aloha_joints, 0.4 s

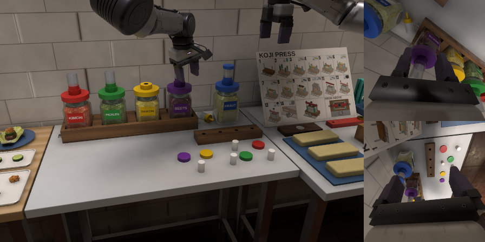R joints -27 -1 -38 137 -19 -115 -53, 160 -60 350, 0 1 -100, -98 17 1, 94. L joints 1 44 -50 115 31 -68 58, 285 199 225, 9 -20 -98, -8 97 -21, 50. Torso joints 700. Base. Camera -560 677 515, 79 -43 -44, -47 -88 0
[0.026, 0.774, -0.870, 2.012, 0.544, -1.187, 1.014, 0.53, -0.479, -0.020, -0.667, 2.398, -0.328, -2.001, -0.933, 1.00, 0.700, 0.000, 0.000, 0.000]

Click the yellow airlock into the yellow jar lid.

[0.033, 0.547, -0.951, 1.753, 0.434, -1.097, 1.048, 0.53, -0.480, -0.020, -0.667, 2.395, -0.326, -1.997, -0.932, 1.00, 0.700, 0.000, 0.000, 0.000]
